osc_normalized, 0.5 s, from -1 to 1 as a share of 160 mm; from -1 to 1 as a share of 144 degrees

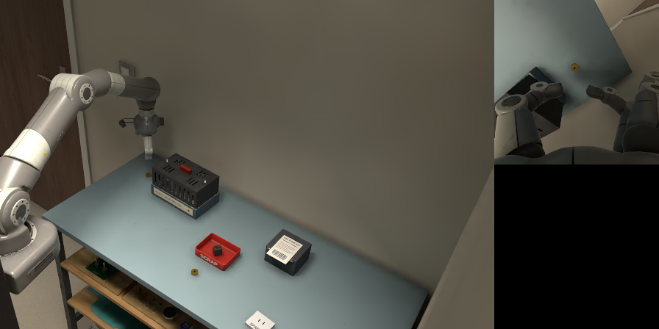R 790 15 128, 3 2 -100, 82 58 4, 38, tips 0 -35 160, 30 120 161, 0 27 160, -30 124 157. Base. Camera -629 -861 1272, 77 25 -58, 37 -93 9

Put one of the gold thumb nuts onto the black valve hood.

[0.000, 0.002, -0.356, 0.000, 0.000, 0.000, 0.54, 0.000, 0.012, 0.002, 0.000, 0.007, -0.006, 0.000, 0.000, 0.000, 0.000, 0.000, 0.006, 0.000, 0.000, 0.000]
